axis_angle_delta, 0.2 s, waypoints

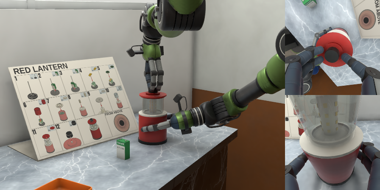R 570 -145 716, 93 19 -31, 20 -98 0, 89, tips 0 -53 146, 12 53 147, -12 53 147. L 579 -146 850, -15 8 -98, 88 -45 -17, 37, tips 0 27 145, 12 -27 147, -12 -26 146. Base. Camera -336 787 1095, 70 -68 -21, -69 -72 0

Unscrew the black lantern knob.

right position: 0.0 -0.1 0.0; rotation: -0.43 -0.66 -0.62 0.3; gripper: 7.4; thumb: 0.0 3.5 -0.4; index: 0.0 -2.9 -0.2; middle: 0.0 -2.9 -0.2
left position: 0.0 0.0 0.0; rotation: -0.64 0.67 0.37 0.1; gripper: 1.1; thumb: 0.0 -0.8 0.0; index: 0.0 0.8 0.0; middle: 0.0 0.7 0.0
base: 0.0 -0.1 0.0
